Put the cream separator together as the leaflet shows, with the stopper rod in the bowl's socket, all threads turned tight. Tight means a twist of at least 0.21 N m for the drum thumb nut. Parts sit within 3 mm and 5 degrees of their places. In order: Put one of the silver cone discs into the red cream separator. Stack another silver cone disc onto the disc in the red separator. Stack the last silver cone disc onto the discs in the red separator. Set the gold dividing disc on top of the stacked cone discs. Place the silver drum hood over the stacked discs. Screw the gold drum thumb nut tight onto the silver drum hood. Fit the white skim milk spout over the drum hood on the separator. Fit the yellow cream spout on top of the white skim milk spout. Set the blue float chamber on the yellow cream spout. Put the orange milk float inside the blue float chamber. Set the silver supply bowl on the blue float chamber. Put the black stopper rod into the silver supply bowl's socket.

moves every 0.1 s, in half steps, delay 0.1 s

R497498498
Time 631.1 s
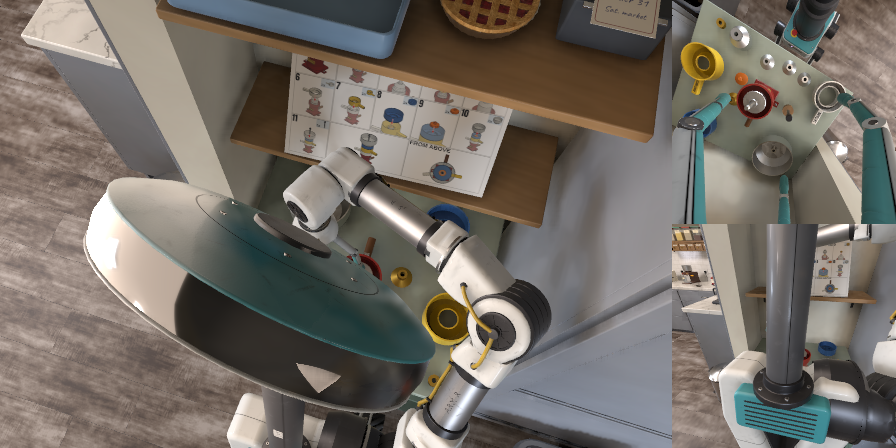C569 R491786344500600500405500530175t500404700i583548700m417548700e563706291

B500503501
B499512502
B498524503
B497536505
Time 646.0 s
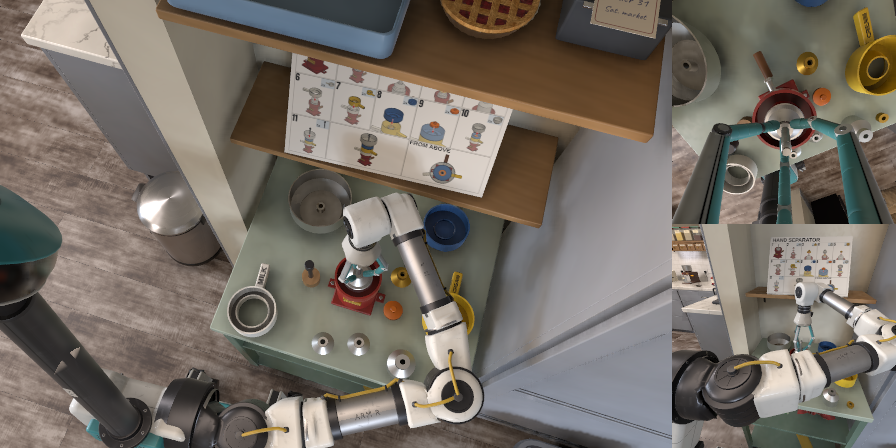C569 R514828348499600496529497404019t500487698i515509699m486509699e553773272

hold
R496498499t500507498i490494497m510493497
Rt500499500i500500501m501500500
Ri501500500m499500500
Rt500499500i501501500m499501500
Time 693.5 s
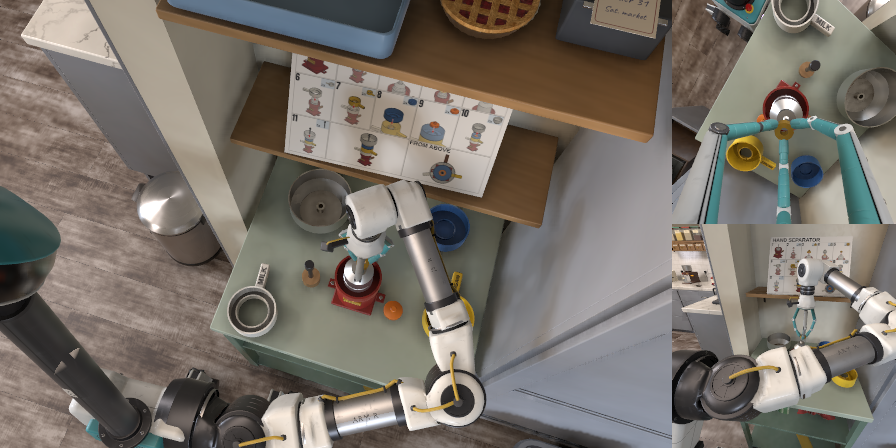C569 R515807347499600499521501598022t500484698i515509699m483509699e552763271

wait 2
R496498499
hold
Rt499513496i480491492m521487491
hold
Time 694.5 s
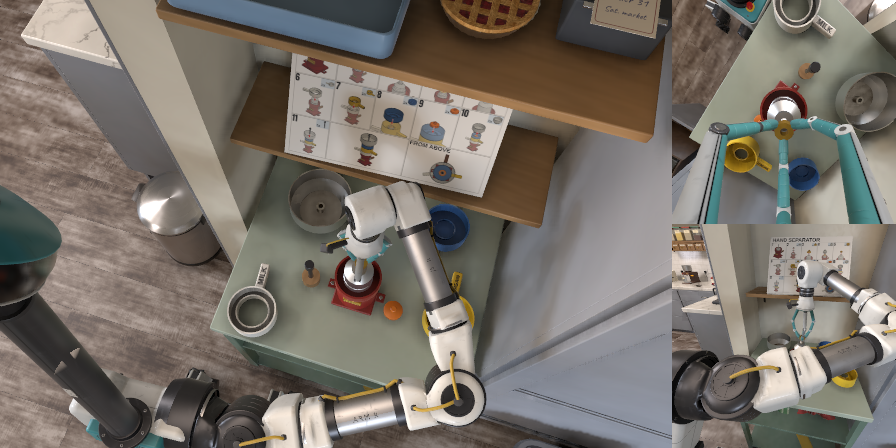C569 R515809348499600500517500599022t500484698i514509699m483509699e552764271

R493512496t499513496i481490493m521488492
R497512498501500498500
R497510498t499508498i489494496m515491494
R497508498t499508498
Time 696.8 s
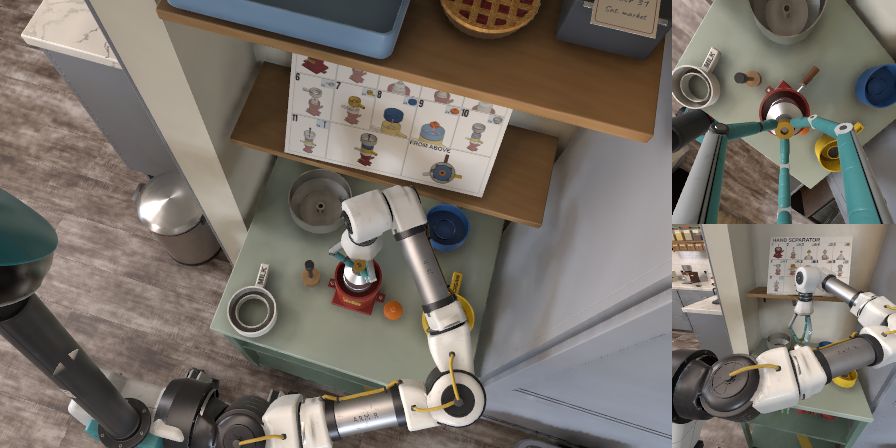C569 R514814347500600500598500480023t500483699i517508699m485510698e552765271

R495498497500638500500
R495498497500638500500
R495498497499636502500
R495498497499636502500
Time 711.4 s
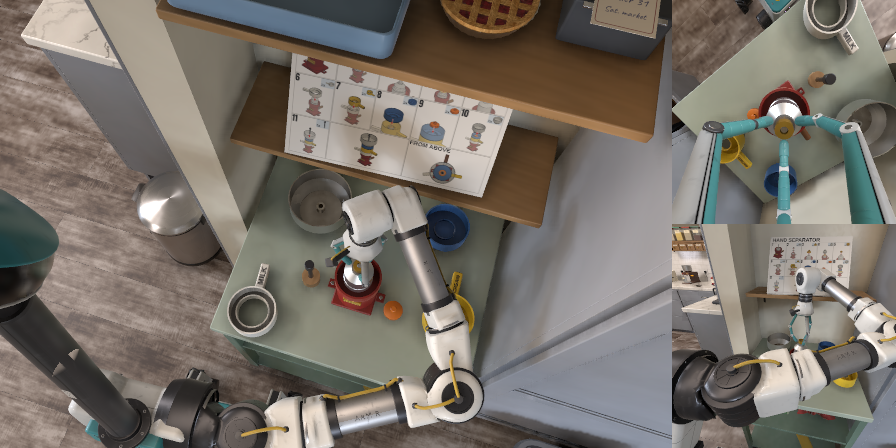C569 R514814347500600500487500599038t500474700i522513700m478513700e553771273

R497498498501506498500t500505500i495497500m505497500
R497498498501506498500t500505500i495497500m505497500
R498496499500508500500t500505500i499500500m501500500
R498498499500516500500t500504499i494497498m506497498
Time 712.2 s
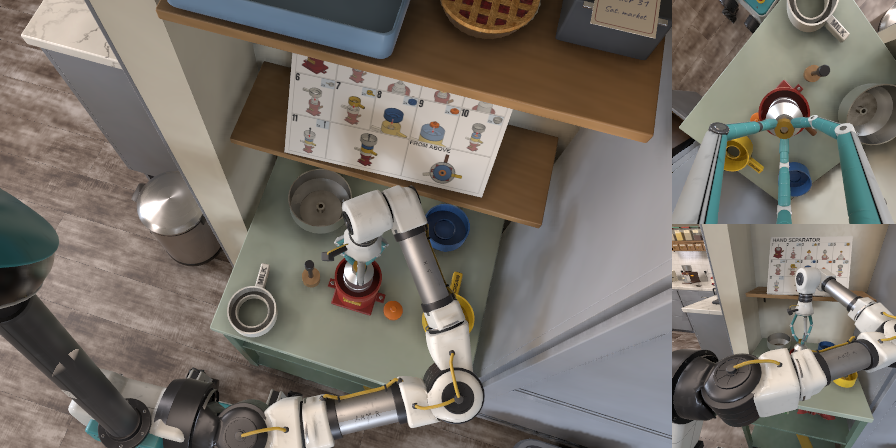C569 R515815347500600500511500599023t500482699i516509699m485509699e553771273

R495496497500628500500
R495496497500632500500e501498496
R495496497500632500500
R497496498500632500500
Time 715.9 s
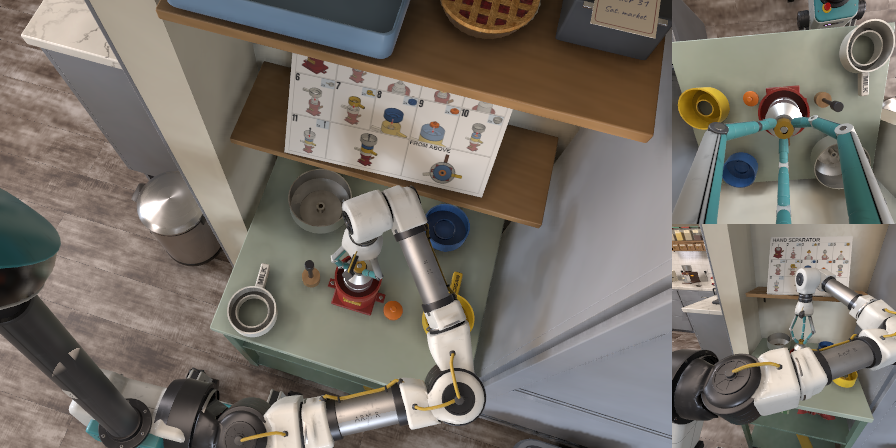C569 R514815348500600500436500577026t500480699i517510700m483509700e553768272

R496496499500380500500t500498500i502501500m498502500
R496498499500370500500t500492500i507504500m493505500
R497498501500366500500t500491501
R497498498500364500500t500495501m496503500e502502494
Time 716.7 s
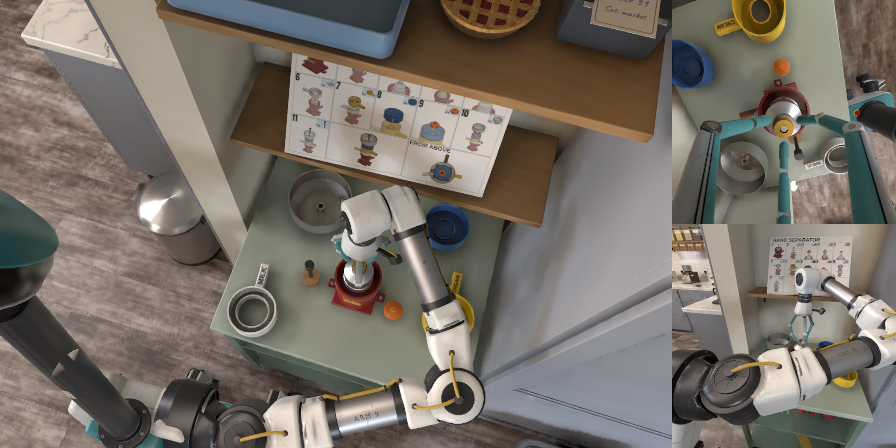C569 R514815348500600500416500446044t500471700i525514699m476514699e552768272

R496498495500364500500
R496496495502364501500e502502489
R498496496502364501500
R498496496502364501500
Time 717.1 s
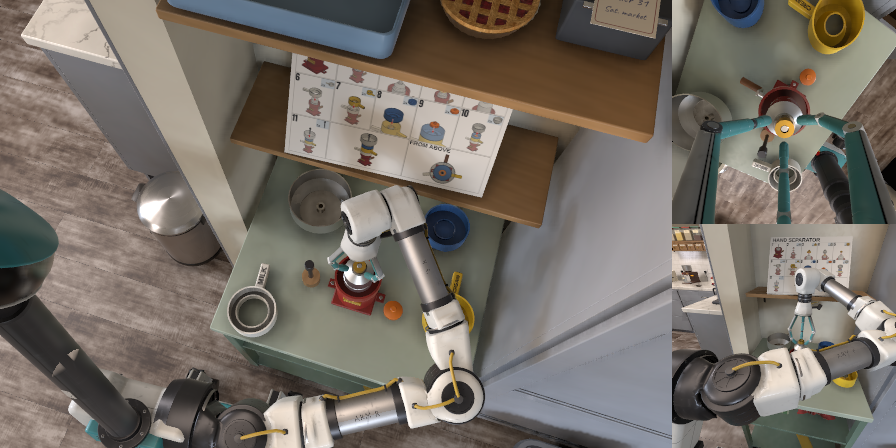C569 R514815347500600500479500402044t500472700i525514699m476514699e553769273

R498498496501364498500
R499498497501364498500
R499496497500364500500
R499496497500366500500e502502494
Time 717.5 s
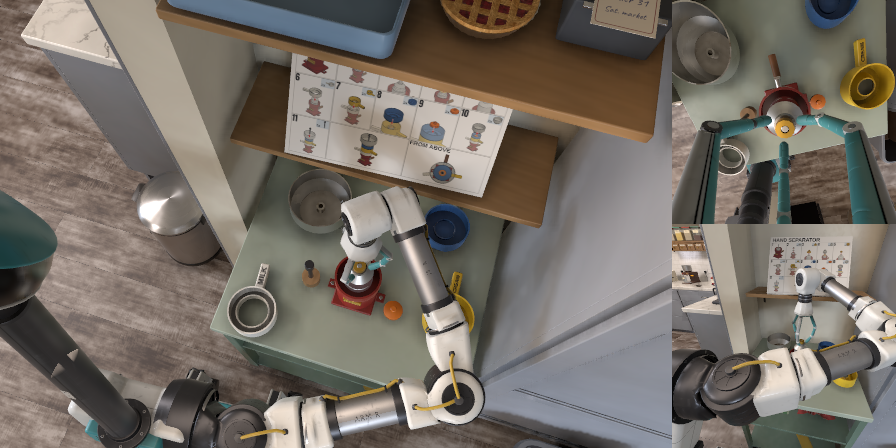C569 R514815347500600500556500417044t500472700i525514699m476514699e553770272

R498498499500366500500
R498496499500376500500
R497498498500392500500
R498498499500428500500
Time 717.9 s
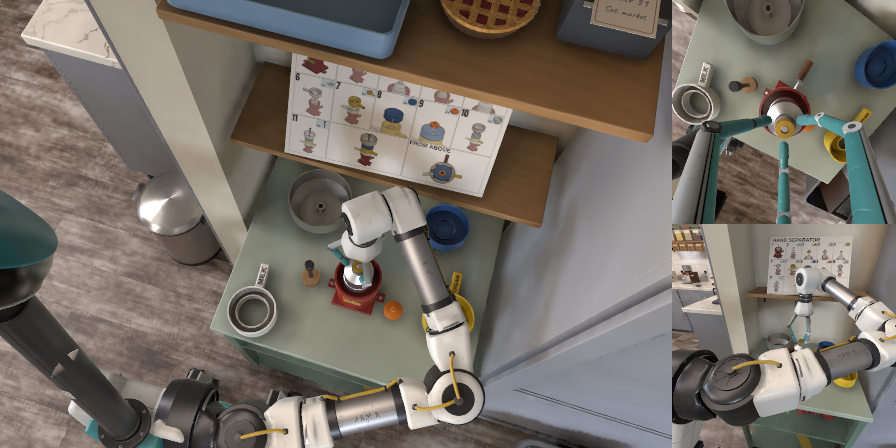C569 R514815347500600500596500471044t500472700i525514699m476514699e553770272

R498498499500462500500
hold
hold
hold
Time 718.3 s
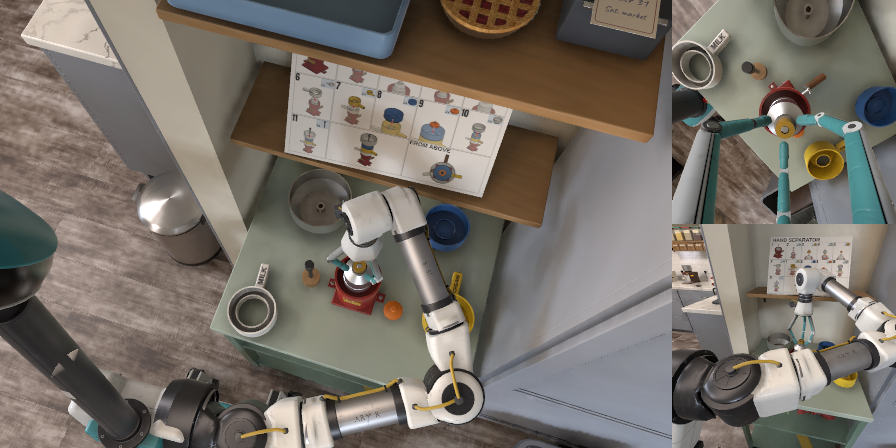C569 R514815347500600500599500511044t500472700i525514699m476514699e553771273

hold
Rt500505500i496498500m504498500
R497496498500502500500
R497496498500504500500t500505500m504498500
Rt500505500i497498500m504498500
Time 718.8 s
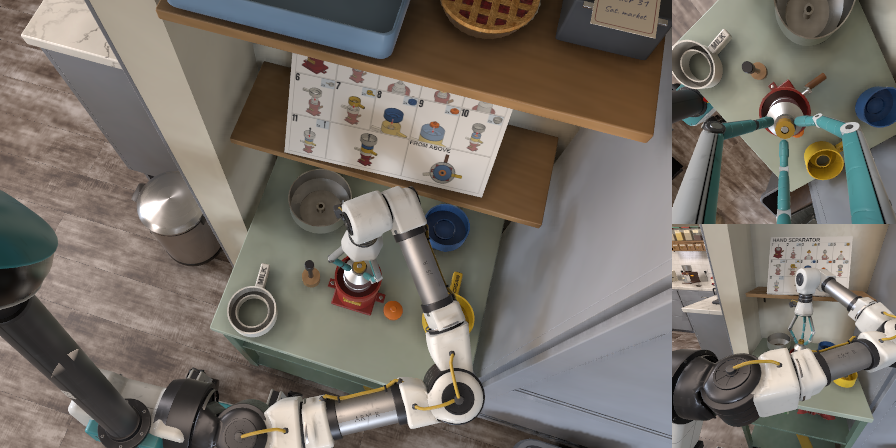C569 R514815347500600499599500511036t500476700i521513699m479512699e553771273

R497498501500504500500t500505500i497498501
R497498501500506500500t500505500i497498501m504498501
R497498498500508500500t500505500i496498500m504498500
R497498498501516498500t500501500i499499500m504497500
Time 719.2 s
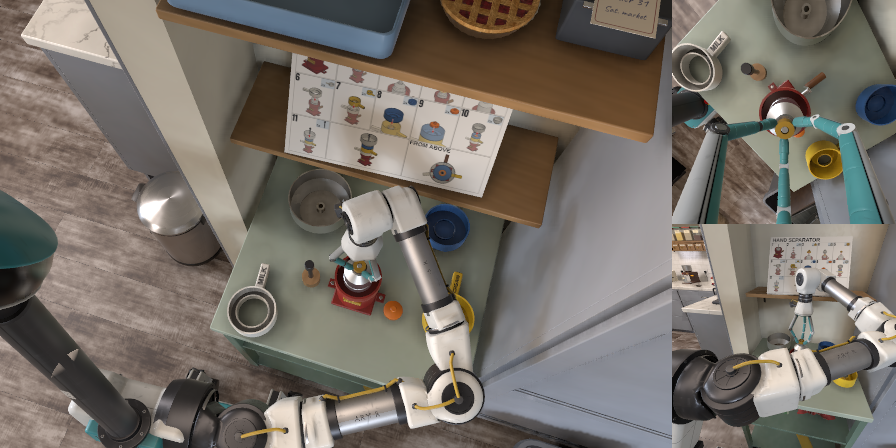C569 R514815347500600499600500509028t500481700i519511700m483510700e553771273

R497498498501538498500t500507498i491495497m508495497
R497498498500564500500t500520492i474485489m523486489
R496498499500588500500t500531487i461478481m535478481e501496496
R496496499500604500500t500524490i469482486m528481486
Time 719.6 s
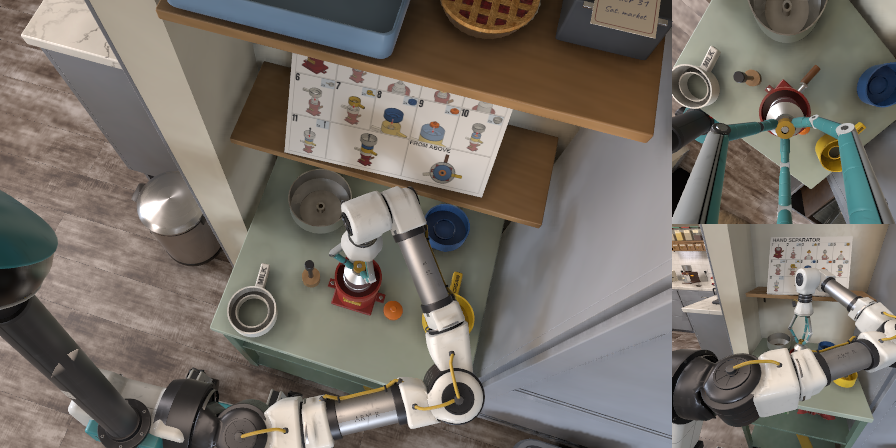C569 R514815347500600500599500483023t500484699i518510699m486510699e553771273

R496496499500614500500m526480487
R497496498500616500500t500523491i469482486m526479487
R497496498500618500500
R496496499500618500500e499494497
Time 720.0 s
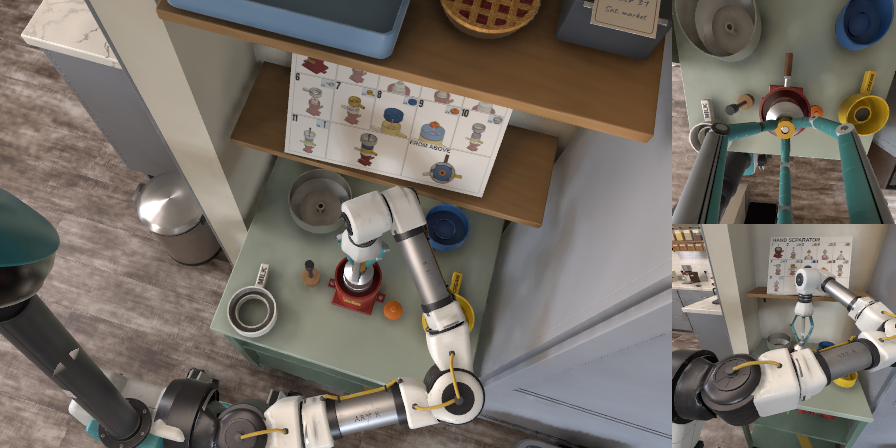C569 R514815347499600500568500427022t500484699i517510699m487510699e553770272

R496496499500618500500
R496496499500618500500t500527489i465481483m529477484
R497496498500618500500t500530487i461479480m533475481
R497496498500618500500t500534485i457477477m536473478
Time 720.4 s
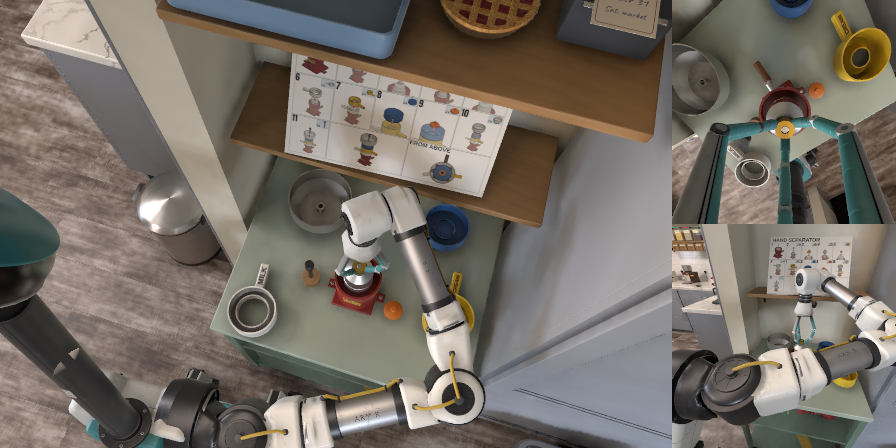C569 R514815348499600500505500400022t500484699i517510699m487510699e553769272

R497496498500610500500i458477478m536473479
R496496499500600500500e501496496
R496496499500594500500m536473479
R497496498498590499500
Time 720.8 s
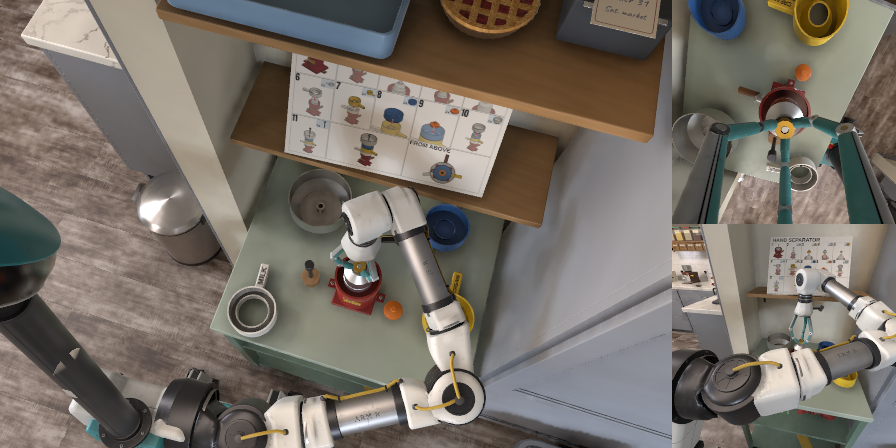C569 R514815348500600500445500416022t500484699i517509699m487510698e553769272

R497496498500584500500
R497494498500574500500m535471479
R497494498500564500500
R498496496500554500500i455482478m531468480
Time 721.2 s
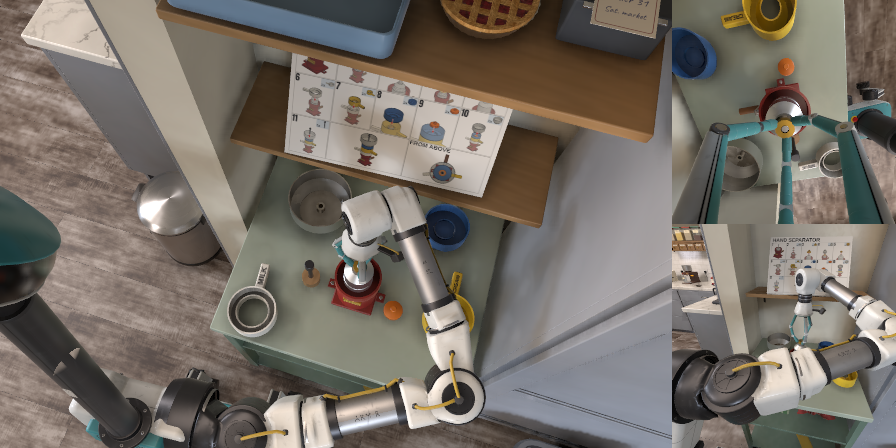C569 R514815348500600500415500447022t500484699i519507699m489511698e553769272

R498496496500542500500i453484478m529467480
R499496494500532500500i451487478m527465480
Rt501533486m530474481
R496496492498510499500t501533486i450488477m531475481
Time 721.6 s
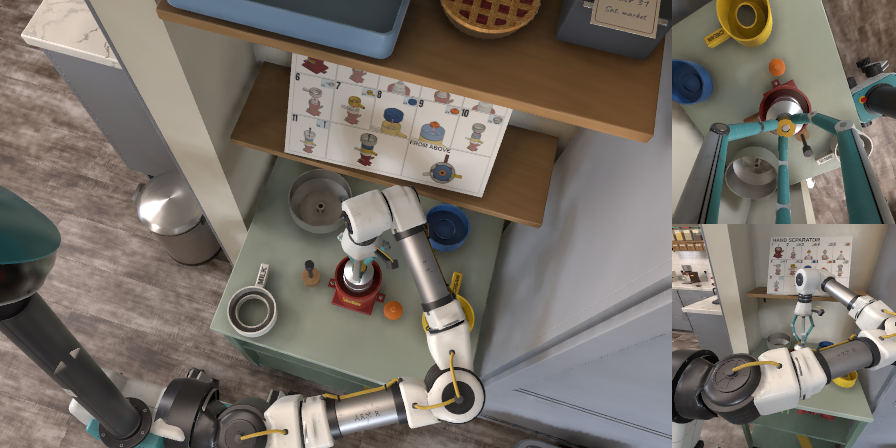C569 R514815349500600501404500472021t500484698i521504699m488504698e553769272

hold
hold
Rt501533486i449489477m532477481
hold
Rt501517494i475491491m517488492
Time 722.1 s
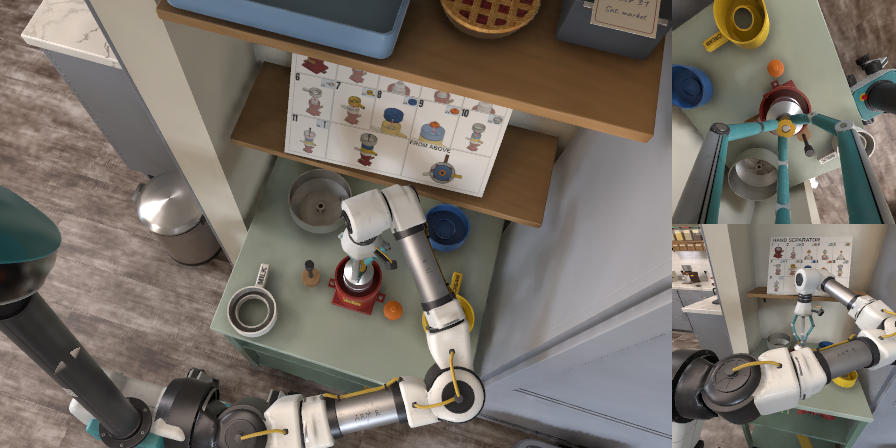C569 R514815349500600500403500475021t500484698i521505699m488505698e553769273

R496494492t500499500i500499500m500499500
R496484492i501500500m499500500
R496468492500500500500t500499500i501502500m499500500
R489456495500496500500t500500499i502502500m500500499
R480454494500490500500t500500499i503502500m500501499
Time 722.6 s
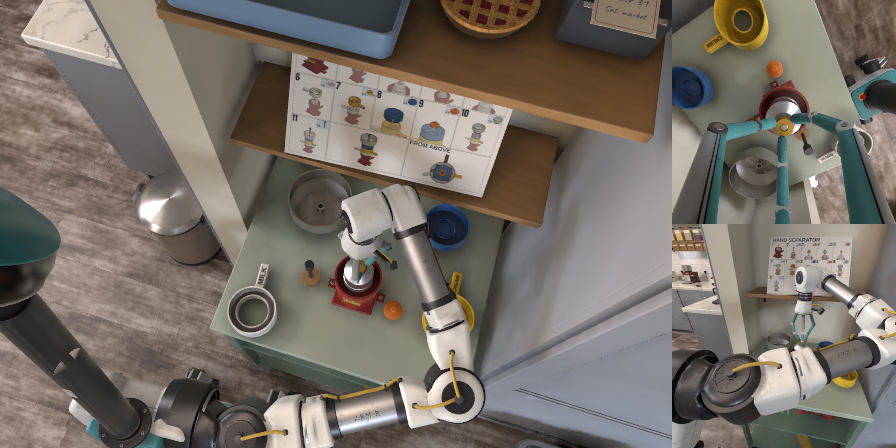C569 R514812348500600500403500475026t500481699i522505699m485506699e552768273

R460464492500476500500t500492500i505506500m491507500e496486514
R434482487500456500500t500486501i508510500m486510501e494488520
R408504479500438500500t500482501i511512500m483511501e493492524
R389530476500426500500t500482501i513511500m484510501e491502535
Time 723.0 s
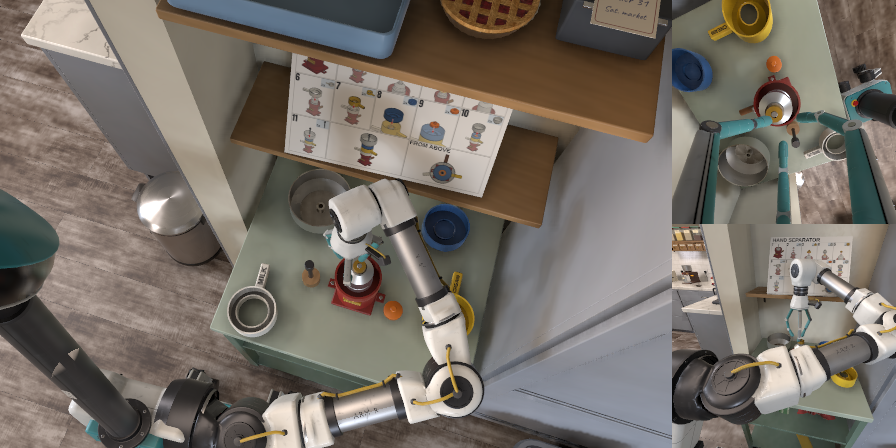C569 R509807347500600500407500463043t500472699i528512699m477512699e552765275

R381548473500420500500t500483500i514510500m485510500e490508539
R378558471500418500500t500484500i515510500m485509500e489512545
R379564469499418502500t500484500i515509500m485509500e485510550
R380568467499418502500t500484500i515509500m485509500e483518558
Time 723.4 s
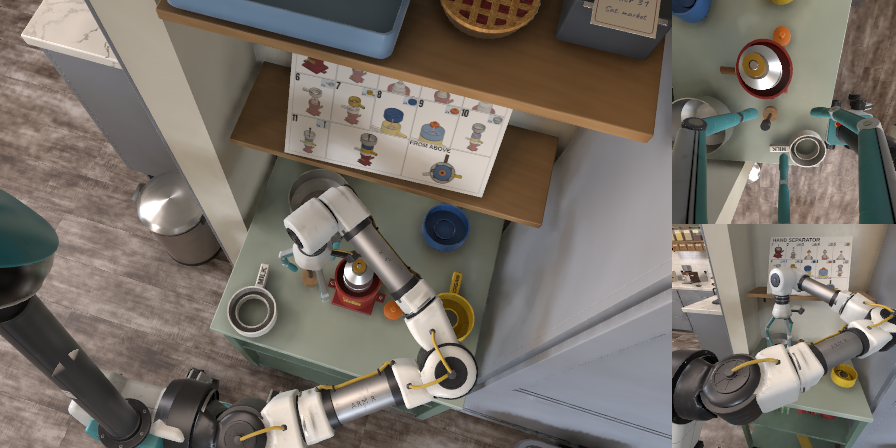C569 R487816342501600500437501422096t500446699i548528700m454526699e550765283

R381570469499420502500t500483500i514508500m485509500e477518566
R381574469499420502500t500486500i512507500m487508500
R384576468499422502500i506504500
R387580467499424502500m497502500
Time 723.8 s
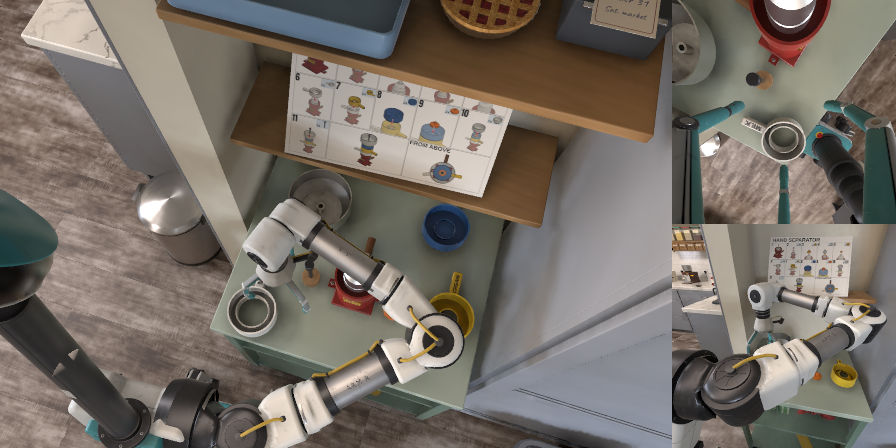C569 R467828337501600500480500402138t500425700i566538700m435538700e545767296

R398582472501430503500
R413582475501442503500
R436574481502458501500
R460558488502474501500e483528525
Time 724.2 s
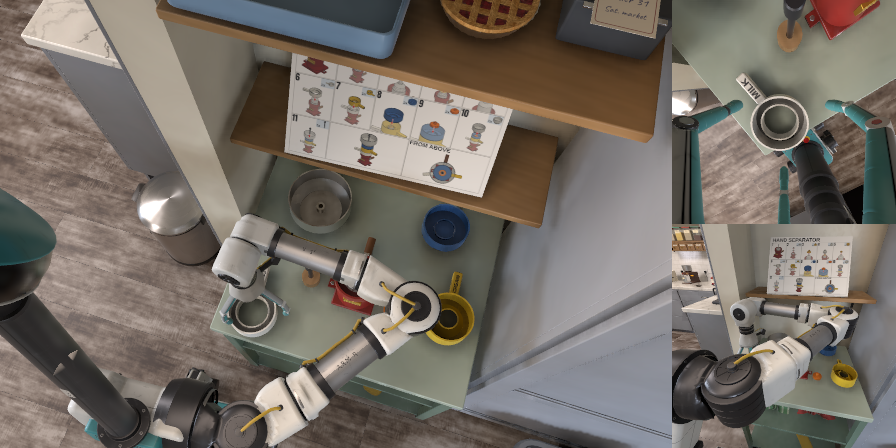C569 R451843333500600500519499402141t500424700i567539700m434539700e537773311

R478540493502486501500
R491524496
R495514497
hold
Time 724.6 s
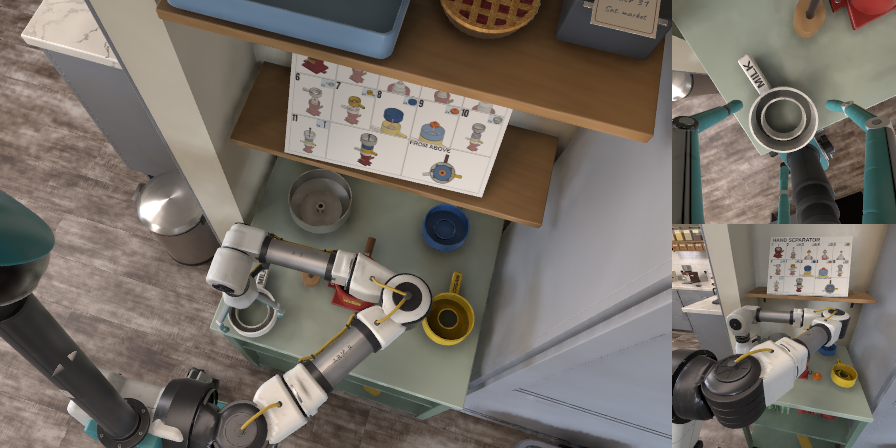C569 R447850332500600500528500404141t500424700i567539700m434539700e534777316

R497500498500500500500
hold
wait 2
R497512501500498500500
R497528501
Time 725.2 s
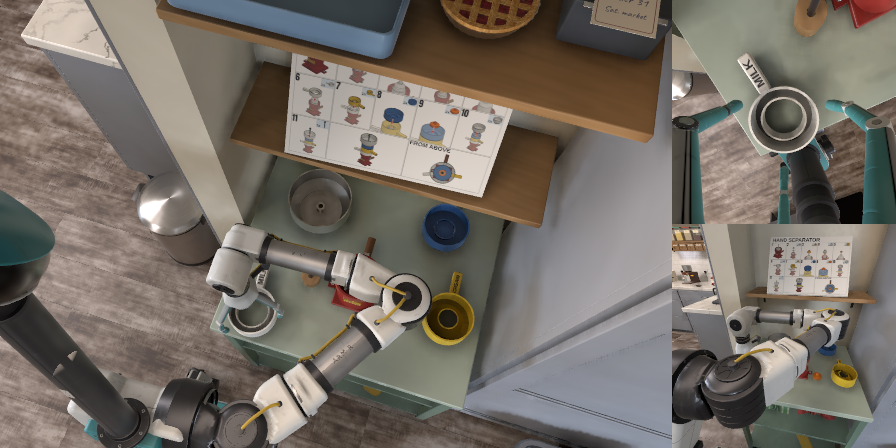C569 R447850332500600500528500404141t500424700i567539700m434539700e534777316

R497542501
R498548499
R498542499
R497532498
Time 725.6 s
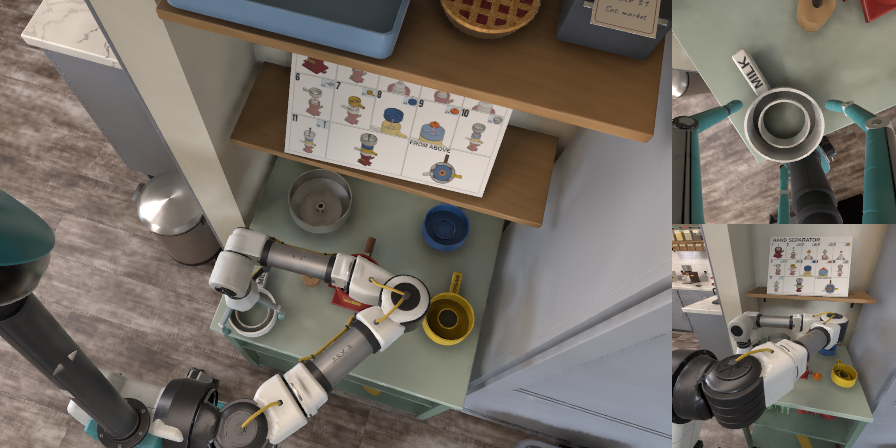C569 R447857332500600500529500404141t500424700i567539700m434539700e533781316

R497520498
R497512498
hold
hold
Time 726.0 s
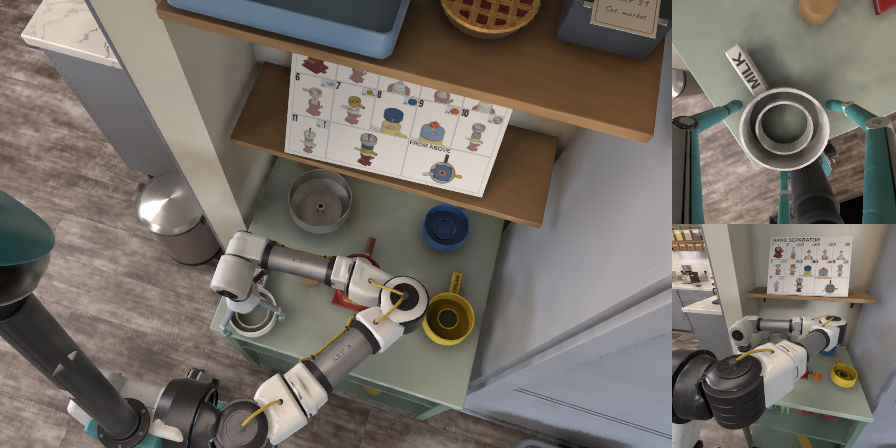C569 R447861332500600500529500404141t500424700i567539700m434539700e533784316

hold
Rt500502500i498499500m502499500
Rt500505500i497498500m504498500
Ri497498500m504498500
Rt500505500i496498500m504497500
Rt500505500i496498500m504497500
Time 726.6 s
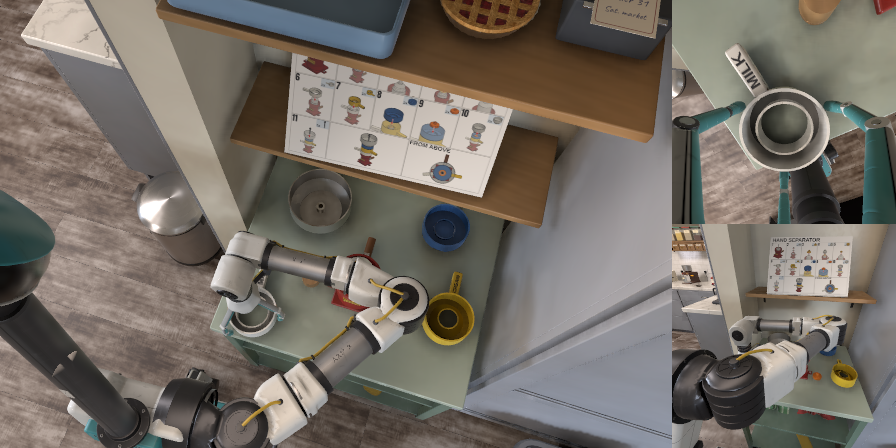C569 R447862332500600500529500404133t500428700i564537700m437537700e533784316

Rt500505500i496498500m504497500
Rt500505500i496498500m504498500
Rt500505500i496497500m504498500
Rt500499500i501500500m504498500
Rt500505500i494496500m507496500
Rt500515500i482489500m517490500
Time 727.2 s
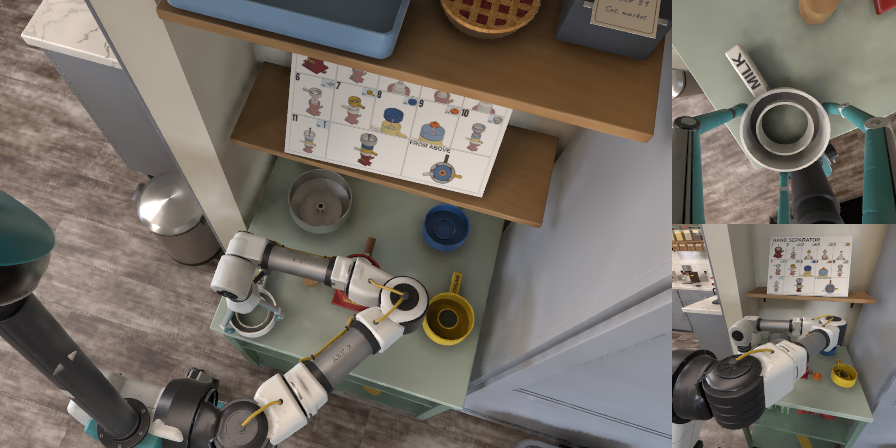C569 R447862332500600500529500404122t500433699i560535700m443533699e533784316

Rt500525499i470483499m527484499
R498496499t500525499i468481499m530482498
R500480500500498500500m530481498
R502456501501494498500i469480499
R515426503501484498500e519456479
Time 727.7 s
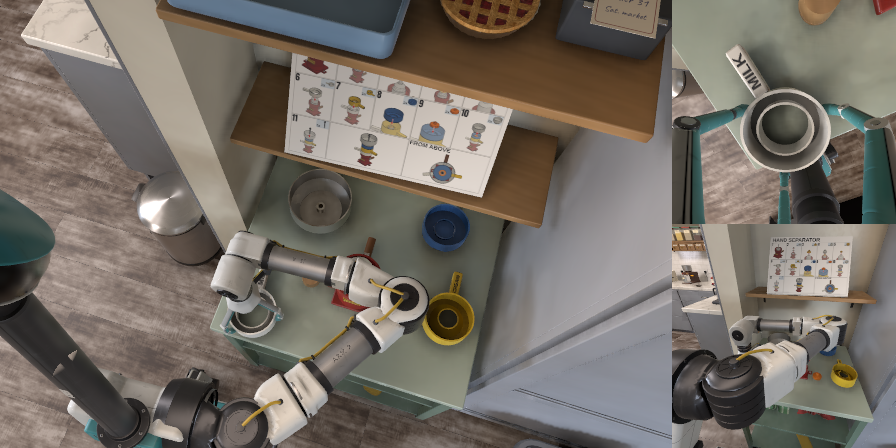C569 R447861332500600500529500404118t500436699i558535699m444533699e533784316

R532402507501470498500
R554388512500452500500
R572386515500438500500
R583390517500428500500
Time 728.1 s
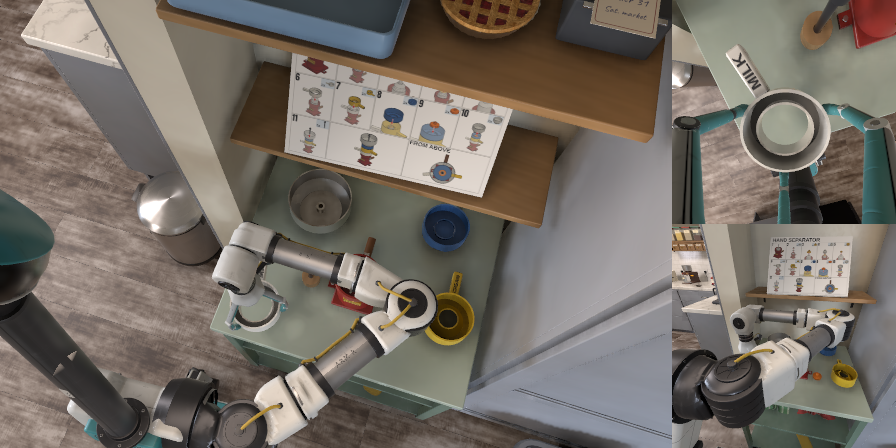C569 R452847333500600501543500410118t500436699i558535699m444533699e537776311

R589392519500422500500
R590394520500418500500
R592396521500416500500e531478425
R595398520501414498500e527482431
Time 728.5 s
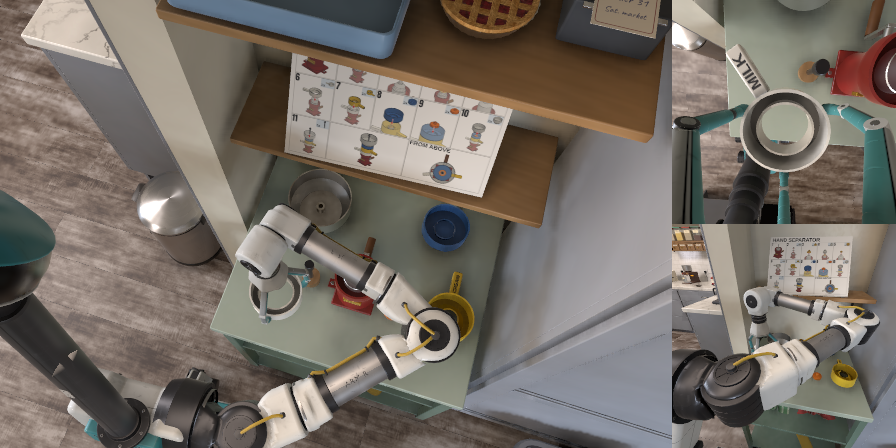C569 R467828337499600501578501437118t500436699i557535699m444533699e545770297

R596400521501414498500e521482440
R601404522499414497500
R605410523499414497500i470479499e515482450
R611424524501414498500e512482450
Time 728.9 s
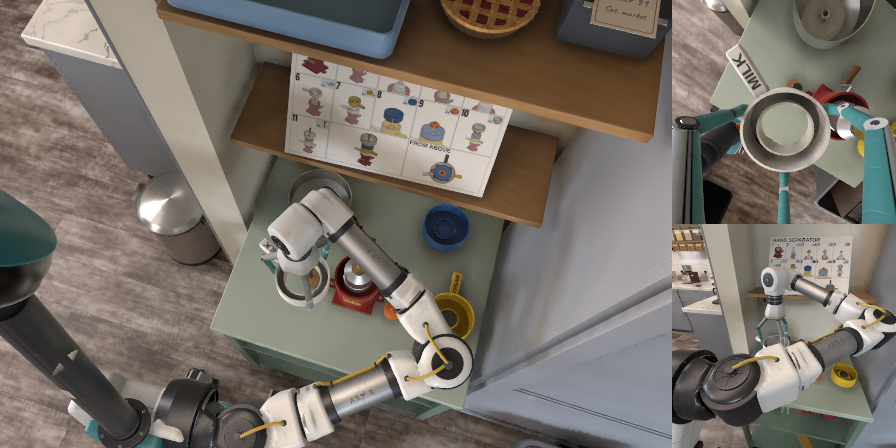C569 R481814340499600501597501476118t500436699i557535699m444533699e549767287

R619438524501414498500e512480446
R616464525501422498500e511490452
R605486523501432498500e510500461
R575506517501450498500e507506471
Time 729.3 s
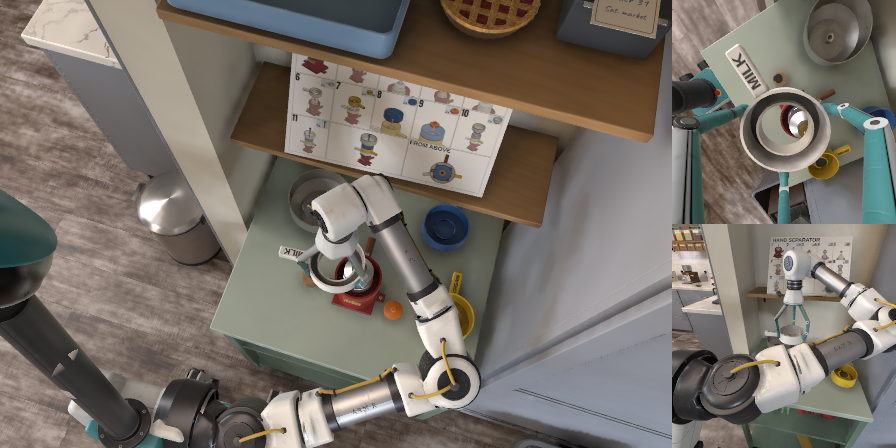C569 R504801345499600500595501531118t500436699i558535699m444533699e551764278

R547518510501468498500
R521518505501484498500
R507514500
hold
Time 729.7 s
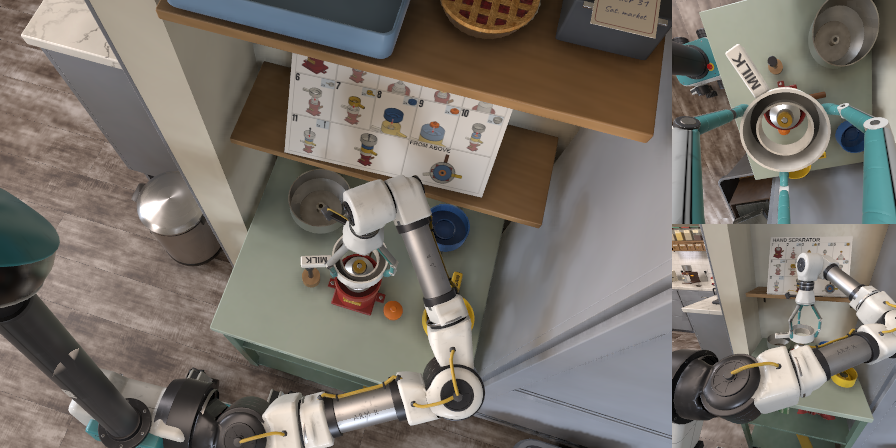C569 R514803347499600500585501552118t500436699i558535699m444533699e552765274

R498502499
hold
hold
hold
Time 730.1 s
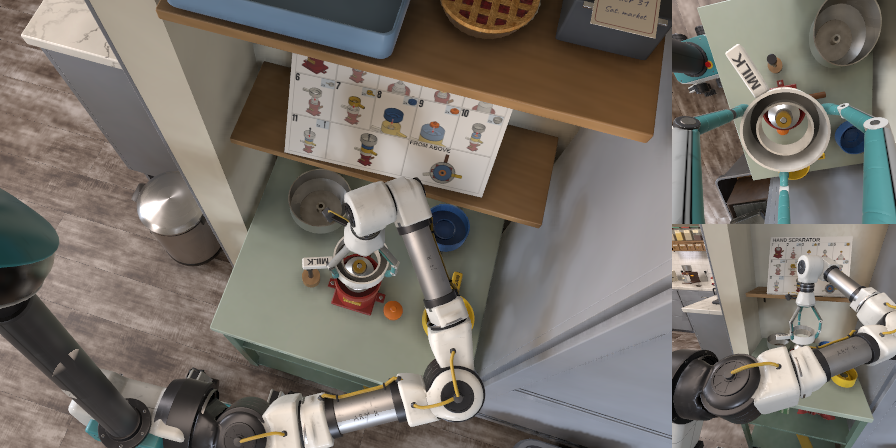C569 R515804347499600500585500553118t500436699i558535699m444533699e552765274

R497516498
R497538498
R497564498
R495578497
R493584496
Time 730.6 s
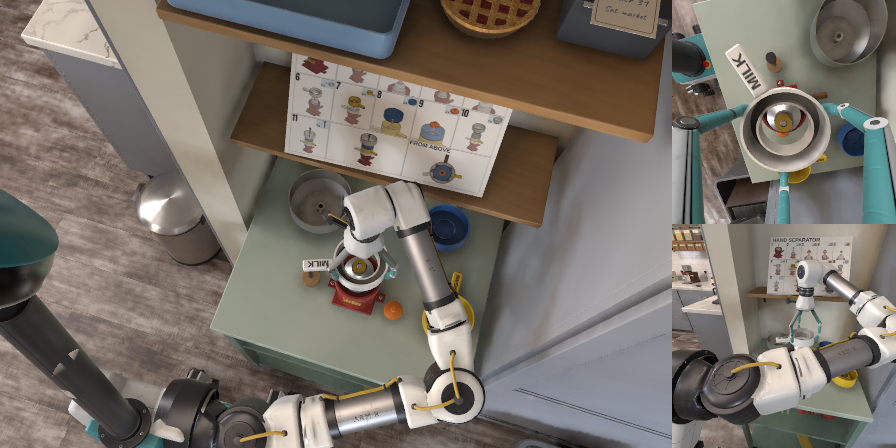C569 R515810347500600500585500553118t500436699i558535699m444533699e552768272

R495580497
R495564497
R497544498
R497528498
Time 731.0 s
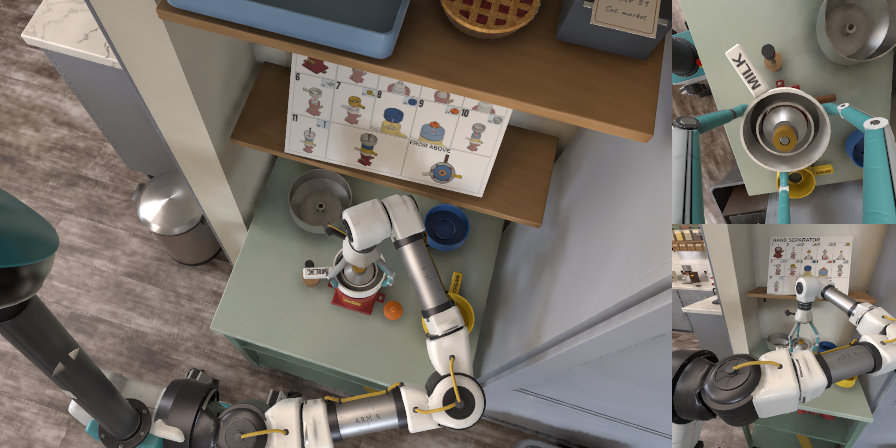C569 R514823347500600500585500553118t500436699i558535699m444533699e553772270

R499520497
R498514499
R498508499
hold
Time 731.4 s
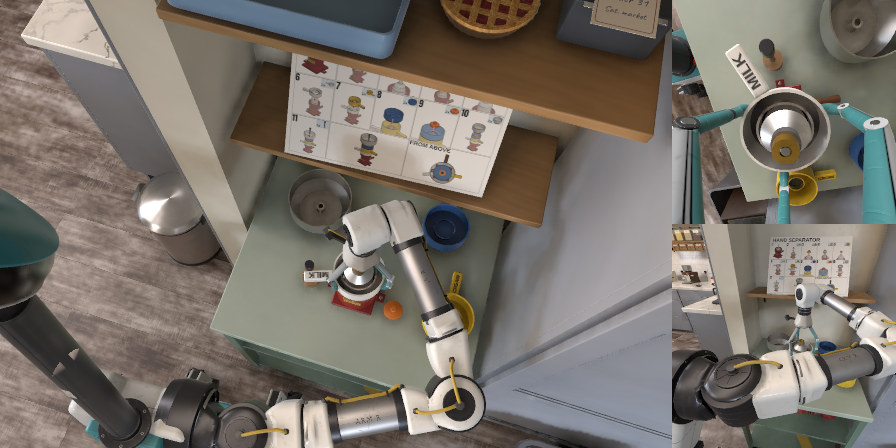C569 R514829347499600500585500553118t500436699i558535699m444533699e554773269

R497500498
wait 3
Rt500518500i478484500m523486500
R498496499t500506500i492495500m508495500
Rt500499500i501500500m499500500
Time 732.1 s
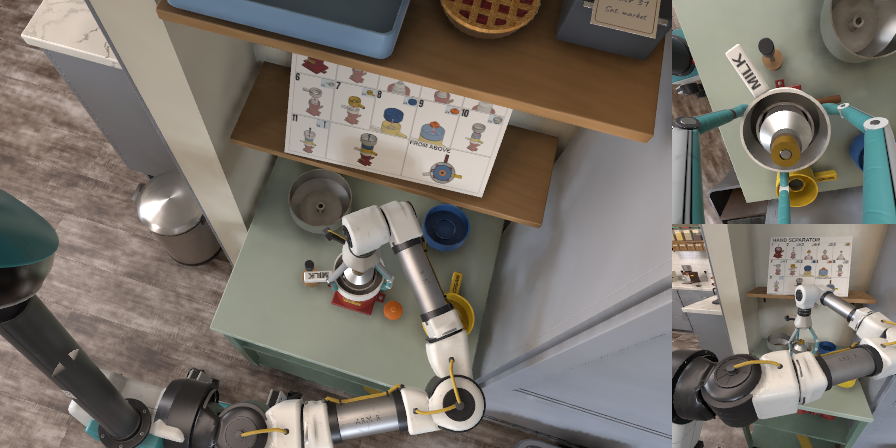C569 R514830347500600500585500553120t500435699i559535699m443533699e554774269

Rt500499500i501501500m499500500
Rt500499500i501501500m498501500
R497494498t500498500i501501500m498501500
R497480498t500493500i505502500m496502500
R497462498t500489500i509504500m492504500
R497440501i507503500e497480508
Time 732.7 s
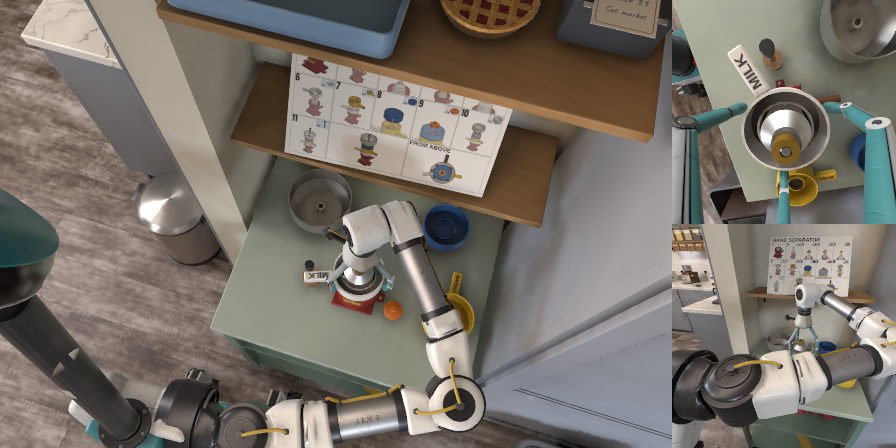C569 R514829347499600500585500553128t500431699i562537699m440535699e554774269

R498422499t500497500i502501500
R501408498500502500500i499499500
R506406494498504499500
R528426487498516499500i499499500
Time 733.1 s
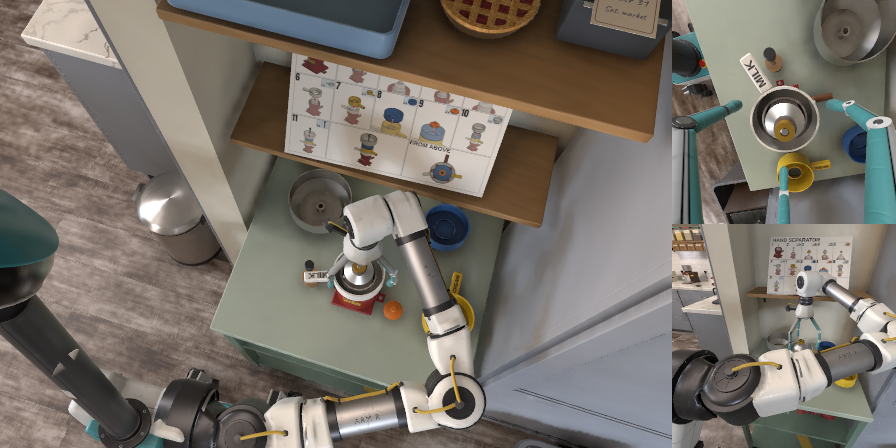C569 R515815347499600501585500552142t500423699i567539699m434538699e553770270

R551454479498528499500
R580490467500542500500
R602516460500552500500
R611536457498558499500
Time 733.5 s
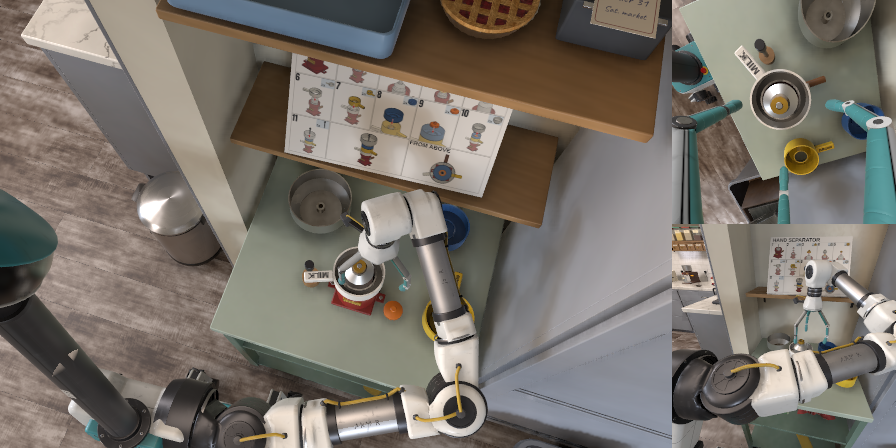C569 R524809343499600500593501537141t500423699i567539699m434538699e553769267

R614548456498560499500
R610558458499560497500
R609564460499560497500
R603572461499562497500
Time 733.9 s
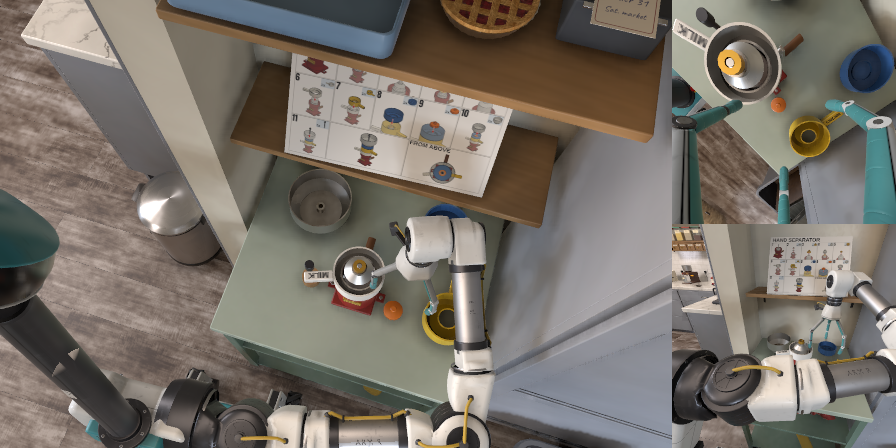C569 R544818336499600500600501502141t500423699i567539699m434538699e554773254

R598578465499562497500
R593586469501560496500
R587590471502556497500
R574588475501546498500
